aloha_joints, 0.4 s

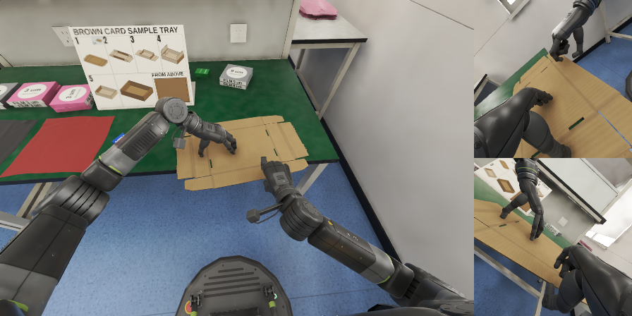R joints 12 37 -43 135 -23 -66 57, 431 -137 11, 48 4 -88, 87 7 48, 19, tips 17 23 106, 17 71 108, 6 44 74, -10 40 66, -21 39 60. L joints 64 20 -54 77 79 -74 -46, 538 16 16, 0 -3 -100, -4 100 -3, 96, tips 16 9 123, 21 -106 124, 4 -107 125, -13 -107 122, -28 -104 102. Torso joints 187. Base. Head -6 46. Camera 148 -9 529, 57 -7 -82, -10 -99 2
[1.116, 0.345, -0.937, 1.352, 1.386, -1.294, -0.801, 1.00, 0.016, 0.009, 0.123, 0.021, -0.106, 0.124, 0.004, -0.107, 0.125, -0.013, -0.107, 0.122, -0.028, -0.104, 0.102, 0.205, 0.650, -0.747, 2.349, -0.403, -1.157, 0.991, 0.20, 0.017, 0.023, 0.106, 0.017, 0.071, 0.108, 0.006, 0.044, 0.074, -0.010, 0.040, 0.066, -0.021, 0.039, 0.060, 0.187, 0.000, 0.000, 0.000, -0.101, 0.800]

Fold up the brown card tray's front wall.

[1.113, 0.342, -0.941, 1.346, 1.383, -1.293, -0.803, 1.00, 0.016, 0.008, 0.123, 0.021, -0.106, 0.124, 0.004, -0.105, 0.126, -0.013, -0.107, 0.122, -0.028, -0.104, 0.102, 0.220, 0.683, -0.746, 2.272, -0.376, -1.047, 1.019, 0.20, 0.017, 0.023, 0.107, 0.017, 0.071, 0.108, 0.006, 0.043, 0.075, -0.010, 0.040, 0.067, -0.020, 0.039, 0.060, 0.187, 0.000, 0.000, 0.000, -0.104, 0.800]
